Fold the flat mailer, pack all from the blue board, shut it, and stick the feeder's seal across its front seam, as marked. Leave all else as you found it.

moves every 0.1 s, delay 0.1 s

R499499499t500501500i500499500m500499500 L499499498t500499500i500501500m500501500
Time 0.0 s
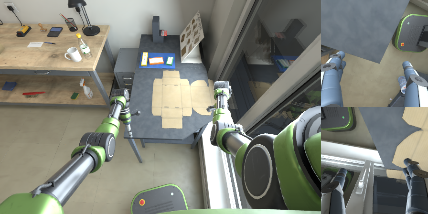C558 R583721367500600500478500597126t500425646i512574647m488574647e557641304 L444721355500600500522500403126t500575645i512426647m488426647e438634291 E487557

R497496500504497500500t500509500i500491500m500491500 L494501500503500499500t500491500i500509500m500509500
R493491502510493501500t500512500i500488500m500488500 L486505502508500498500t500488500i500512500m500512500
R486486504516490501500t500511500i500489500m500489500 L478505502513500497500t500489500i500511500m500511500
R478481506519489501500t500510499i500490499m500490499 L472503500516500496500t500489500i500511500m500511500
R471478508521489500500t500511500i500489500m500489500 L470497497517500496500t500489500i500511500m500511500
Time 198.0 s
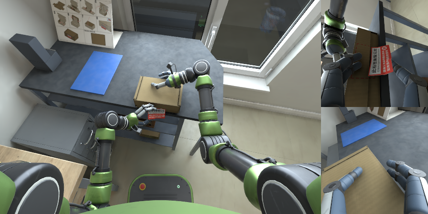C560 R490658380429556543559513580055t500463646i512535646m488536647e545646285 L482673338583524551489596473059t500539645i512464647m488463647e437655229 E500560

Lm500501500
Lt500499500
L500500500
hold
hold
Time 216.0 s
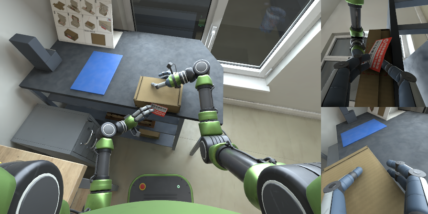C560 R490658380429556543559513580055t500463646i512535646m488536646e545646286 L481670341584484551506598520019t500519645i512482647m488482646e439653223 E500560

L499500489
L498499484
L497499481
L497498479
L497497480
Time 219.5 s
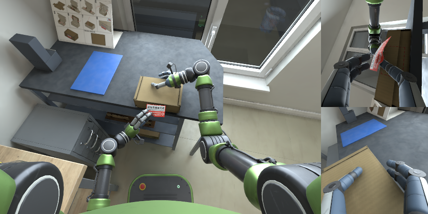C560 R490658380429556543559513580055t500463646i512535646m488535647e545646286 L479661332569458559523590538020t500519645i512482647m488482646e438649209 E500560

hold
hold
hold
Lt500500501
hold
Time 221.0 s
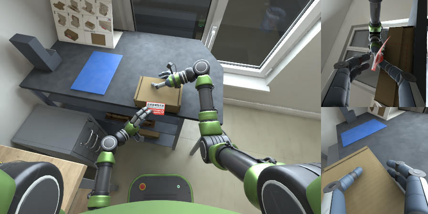C560 R490658380429556543559513580055t500464645i512535646m488536646e545646286 L479660336569458559523590537019t500518645i512482647m488482646e438650212 E500560

L501511512491500501500
L501513508490500501500
L501514506489500502500
L501515504487500502500
L500515503487500502500
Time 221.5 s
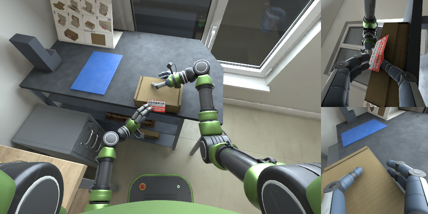C560 R490658380429556543558513580055t500464646i512535646m488536646e545646286 L479664340570465563522594527020t500519645i512482647m488482646e438651216 E500560

L500515502489500502500
Rt500506499 L500512501493500501500
L500508500
hold
hold
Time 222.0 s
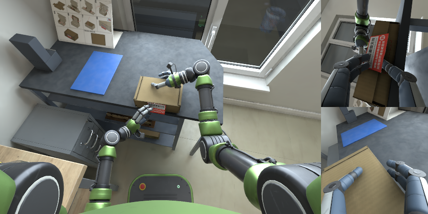C560 R490658380429556543558513580055t500463645i512535646m488536646e545646286 L480669341570475567520597515020t500519645i512482647m488482646e438652216 E500560

Rm500491500
Rt500506500
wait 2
Rm500492499 L500501500500500501500
L501501501499500502500
L501501503496500503500
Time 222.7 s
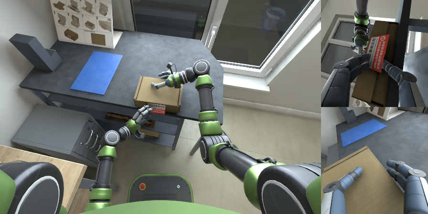C560 R490658380429556543559513580055t500463646i512535646m488535647e545646286 L480670341570475567520597515020t500519645i512482647m488482646e438652217 E500560

L501499504492500503500
Rm500492498 L501498505489501503500
L501497505487502502500
Rm500492498 L500498505489501502500
L500499505493501501500
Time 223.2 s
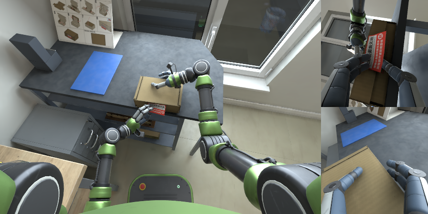C560 R490658380429556543559512580054t500464646i512535646m488536647e545646286 L480670342572484568517598505020t500519645i512482647m488482646e438652218 E500560

hold
Lm500501501
Rm500489498
Rt500503499 L501500504m500501502
Rt500502500
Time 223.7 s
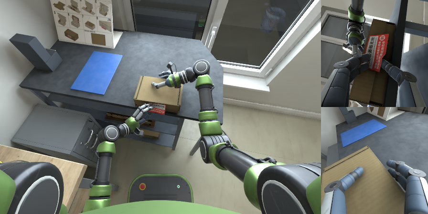C560 R490658380429556543559512580053t500466645i512535646m488537647e545646286 L480670343572489568516599500021t500519645i512482647m488481646e438652219 E500560

Rm500488498
Rt500501500 Lm500501501
hold
Rt500501500m500487498
Rt500500501
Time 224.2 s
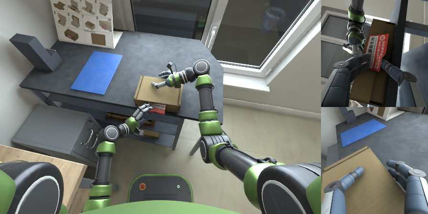C560 R490658381429556543559512580053t500466645i512535646m488537647e545646286 L480670343572489568516599500020t500519645i512482647m488482647e438652219 E500560

L501500504498499501500
Rt500499500m500486497 L503500504496492504500m500502501
Rt500499500 L504500503494484508500
L505499503492478512500
Rt500498500 L505498503492475513500
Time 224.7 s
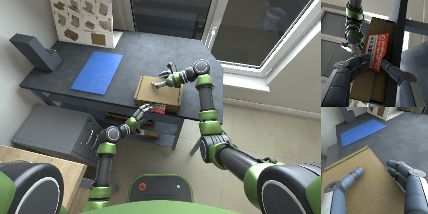C560 R490658381429556544559512580054t500465645i512535646m488537647e545646286 L480670343568493573513599498021t500519645i512482647m488481647e437652217 E500560

Rm500486497 L505496502493475513500
L505496503494475513500
Rt500498501m500486497 L505496503495475513500m500498502
Rt500498501 L504496503496475513500m500497502
Rm500486498 L504497503496475513500m500496502
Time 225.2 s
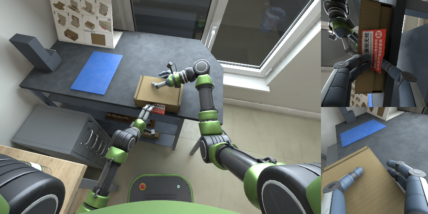C560 R490658381429556544559512580054t500464645i512535646m488536646e545646286 L481671343541511590497599489019t500519645i512482647m488485646e425650215 E500560

L504497503497476512500m500495502
Rt500497501m500485498 L503496503498482509500m500494502
L502497502499489505500m500493502
Lm500493502
Li500497501m500492502
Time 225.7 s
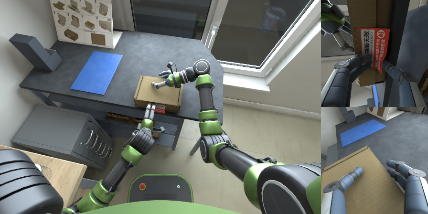C560 R490658380429556543559512580054t500464645i512535646m488535647e545646286 L481670343514519597487598483017t500519645i512485646m488485646e422653225 E500560

L500499502i500496501
Rm500487497 Li500495502m500492502
Lm500492502
Li500495502m500491502
Li500494502
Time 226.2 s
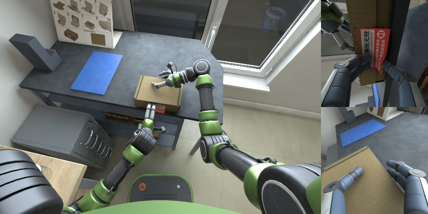C560 R490658380429556544559512580054t500464646i512535646m488535647e545646286 L481670343512519597487598483018t500519645i512484645m488484646e422653226 E500560

Lm500491502
Li500494502
hold
Li500494502
Rt500497501 Li500494503
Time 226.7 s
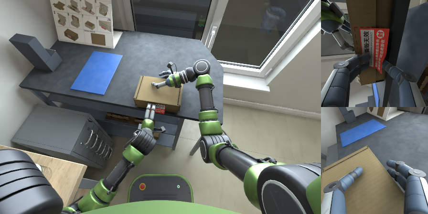C560 R490658381429556544559512580054t500464646i512535646m488535647e545646286 L481670343512519597487598483020t500519645i512483646m488481646e422653226 E500560

L501499502m500494503
hold
L501498502500500499500i500493503
L501497502501500498500t500501500i500491502m500493502
L501496503501500497500i500491502
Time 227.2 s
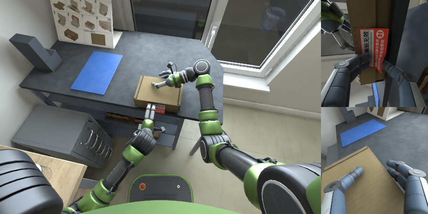C560 R490658381429556543559512580054t500464646i512535646m488535647e545646286 L481670343512519597487598483020t500519645i512483647m488481647e422653226 E500560

L501496503501500497500t500501500
L501496503i500491502
Rt500496500 L501496503501500498500m500493501
Lm500494501
hold
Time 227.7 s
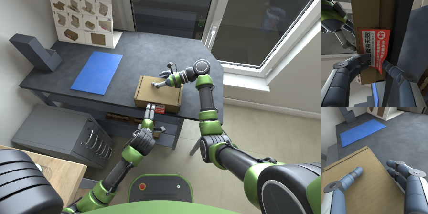C560 R490658381429556543559512580054t500464646i512535646m488535647e545646286 L481669343512517598490598484023t500520645i512481647m488480647e422653225 E500560

L501498503500500499500i500491502
hold
Lm500495501
Rm500488496
hold
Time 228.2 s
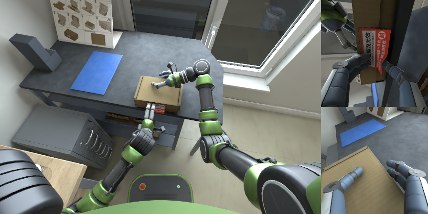C560 R490658381429556544559512580054t500463645i512535646m488535647e545646286 L481669343513517598490598484023t500520645i512481646m488479647e422653225 E500560

Rm500488497 Li500490503
Lm500496501
hold
L500499502501500500500t500499500i500496502m500499501
L500500500505500499500t500496499i500501500m500503499
Rm500488498 L500502499507501499500t500494498i500503499m500504499
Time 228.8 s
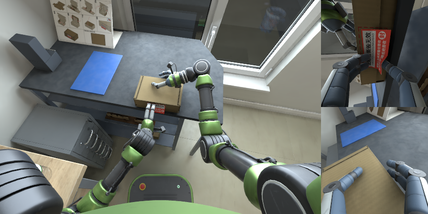C560 R490658380429556543559512580054t500463645i512535646m488535646e545646286 L481669343513517598490598484022t500520645i512482646m488480647e422653225 E500560

L500504498507501499500m500504499
Rt500497501 L500506498505501499500i500502500
L499505498
L498506498t500498500
Rt500499501m500491499 L498506499499500500500i500501501m500501500
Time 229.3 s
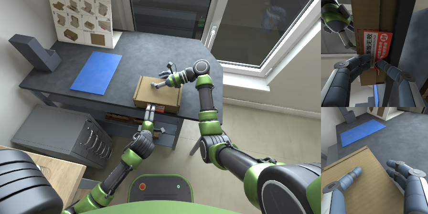C560 R489658380429556543559513580055t500461646i512535646m488533646e544646285 L481670342514509599492599492013t500515644i512485645m488484646e419652223 E500560

Rt500500501m500492499 L498505499499500500500
L498504499501500500500t500499500i500501500m500502500
Rm500492498 L498503500502500500500t500499500i500502500
Rt500501500m500492498 L498503499502500500500
Rm500493498
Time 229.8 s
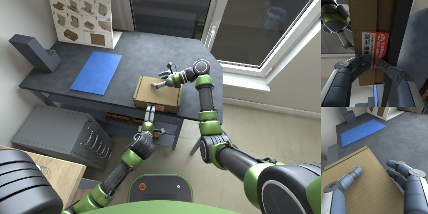C560 R489658380429556543559513580055t500462646i512535646m488534647e544646285 L481671343514508599492599493011t500513644i512485645m488486645e418652223 E500560

L497502499
hold
Rt500501500m500493499
hold
Rm500494499
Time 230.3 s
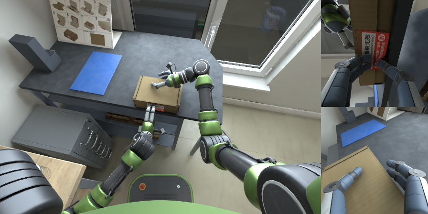C560 R489658380429556543559513580055t500462646i512535646m488534646e543646285 L481671342514507599492599494010t500513644i512485645m488486645e418652223 E500560

hold
hold
Rt500501499 L496501499499507499500
Rm500494499 L496500499499514498500
Rt500502500 L495500500500519496500
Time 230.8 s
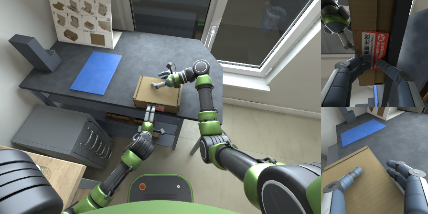C560 R489658380429556543559513580055t500463645i512535646m488535646e544646285 L481671342515508598492599493010t500513644i512486646m488486645e418651222 E500560

R498499499500500500500m500494499 L499499499500500500500t500497499i500503499m500502499
Li500503499m500503499
Rm500494499 Lt500496499i500503499m500503499
Lt500496499i500503499m500503499
Rm500495499 Lt500496499i500503499m500503499
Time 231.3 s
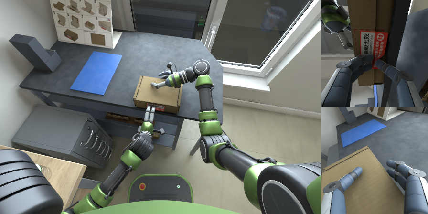C560 R489658380429555543559513580054t500463646i512535646m488535646e544646286 L481671343515508599492599493004t500510643i512489645m488489645e418651222 E500560

L498499499500502499500t500506503i500497502m500497502
L497499499501505498500
Rm500496500 L497500499501508496500t500508503m500497502
L496501498502511495500t500509504
R498499498 L498499498500500500500t500509503
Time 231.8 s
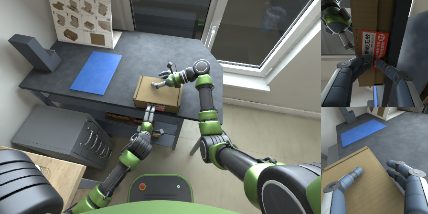C560 R489658380429556543559513580054t500464646i512535646m488535646e544646285 L481671342518507598493600494006t500510644i512487646m488487646e418651221 E500560

L498500499t500508503
Lt500508503
hold
hold
Lt500502501
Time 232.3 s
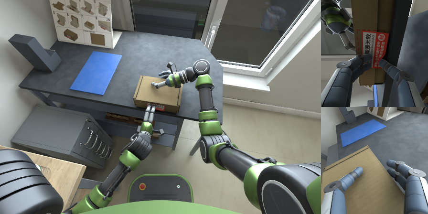C560 R489658380429556543559513580054t500464646i512535646m488536647e544646285 L481671342518508598493600494014t500518647i512487646m488487646e418651221 E500560

Rt500499500
R497500498 Lt500499500
Re500493499 Lt500498499e501493501
Re500487498 L498501499t500497499e501487501
Rm500494499e501481497 Lt500496499e501480501
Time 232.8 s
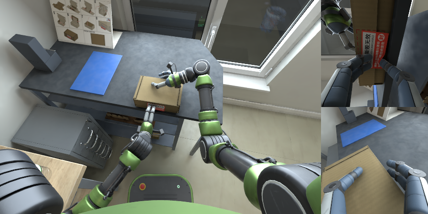C560 R490658380429556543559513580054t500464645i512535646m488536647e544646285 L481672342518508598493600494014t500518647i512487646m488487646e418652221 E500560

Re501478497 Le501477501
Re500476498 Le502476501
Re500476498 Le502476501
Rm500497499e500477499 Le502477502
R500499499500500500500m500498499e500480499 L500499500e502480502
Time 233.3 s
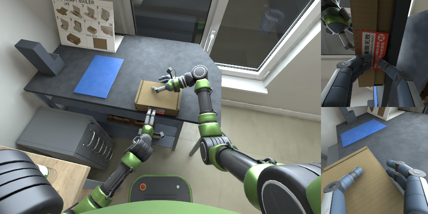C560 R490667380429556543559513580053t500464646i512535646m488534647e545647284 L482681342518507598493600494011t500515646i512487646m488487646e419652221 E500560

Re500484500 Le502484502
Lm500499501
Rm500499500 Li500499501
hold
Li500498501
